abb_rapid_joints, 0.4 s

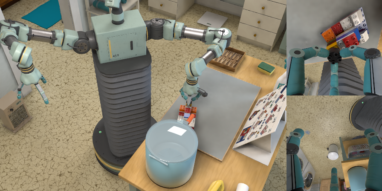R joints 7 114 8 109 -102 118 71, 321 -478 339, 0 0 -100, 0 100 0, 142, tips 0 -82 147, 71 41 147, -71 41 147. L joints 94 62 -99 123 -123 100 1, 403 294 120, 1 0 -100, 87 -49 1, 27, tips 0 22 132, 18 -10 132, -18 -10 132. Torso joints 405. Base. Camera 1474 -262 1426, -66 18 -73, 28 96 -1
T_ROB_R: MoveAbsJ [7.3,113.8,8.0,108.9,-102.3,118.4,70.7], vmax, fine, tool0;
T_ROB_R: g_MoveTo 142.1;
T_ROB_R: Set_thumb [0.0,-81.8,146.7];
T_ROB_R: Set_index [70.7,40.7,146.7];
T_ROB_R: Set_middle [-70.8,40.7,146.7];
T_ROB_L: MoveAbsJ [93.7,61.8,-99.2,123.4,-123.5,100.4,1.4], vmax, fine, tool0;
T_ROB_L: g_MoveTo 26.7;
T_ROB_L: Set_thumb [0.0,22.3,131.5];
T_ROB_L: Set_index [18.3,-10.3,131.5];
T_ROB_L: Set_middle [-18.1,-9.9,131.5];
Set_torso [404.9];
Set_base [0.0,0.0,0.0];

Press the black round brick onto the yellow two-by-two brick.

T_ROB_L: MoveAbsJ [93.5,61.7,-99.1,123.7,-123.6,100.3,1.8], vmax, fine, tool0;
T_ROB_L: g_MoveTo 11.8;
T_ROB_L: Set_thumb [0.0,17.7,129.1];
T_ROB_L: Set_index [10.4,-6.0,126.6];
T_ROB_L: Set_middle [-9.9,-5.7,126.8];
Set_base [0.0,-0.1,0.0];
